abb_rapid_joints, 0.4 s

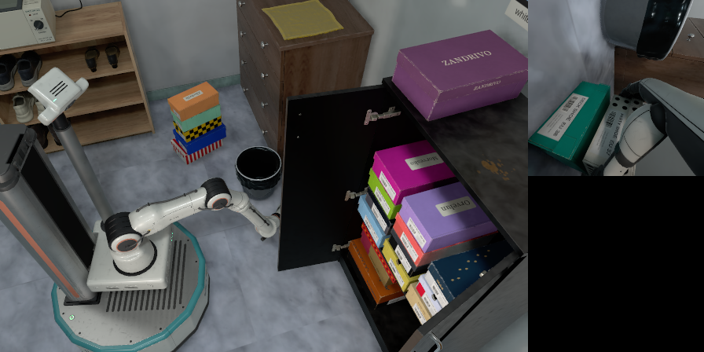R joints -21 78 77 -21 -52 -42, 781 361 127, 86 9 -49, -11 99 0, 136, tips 23 -26 168, 29 160 170, 6 159 172, -18 165 162, -40 150 144. Torso joints 6. Base. Camera 529 -818 1870, 3 64 -77, 100 -5 0
MoveAbsJ [-21.4,77.7,77.3,-20.6,-52.5,-42.5], vmax, fine, tool0;
g_MoveTo 136.3;
Set_thumb [23.2,-26.3,168.4];
Set_index [29.5,160.0,170.0];
Set_middle [5.8,159.0,171.7];
Set_ring [-17.9,165.3,161.9];
Set_little [-39.5,150.0,144.0];
Set_torso [5.7];
Set_base [0.0,0.0,0.0];

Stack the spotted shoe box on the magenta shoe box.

MoveAbsJ [-21.1,68.8,85.7,-22.3,-52.0,-41.6], vmax, fine, tool0;
Set_thumb [19.3,0.0,175.4];
Set_index [29.5,141.9,176.0];
Set_middle [5.9,149.8,173.6];
Set_ring [-17.7,161.2,163.4];
Set_little [-39.9,151.8,143.2];
